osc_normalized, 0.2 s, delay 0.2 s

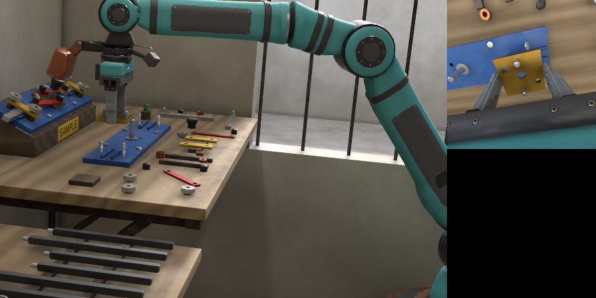R 885 336 100, -1 0 -100, -14 99 0, 66. Camera 250 1839 447, 24 -94 -24, -96 -26 7

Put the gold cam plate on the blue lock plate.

[0.032, -0.274, -0.003, -0.004, -0.002, -0.015, -0.01]
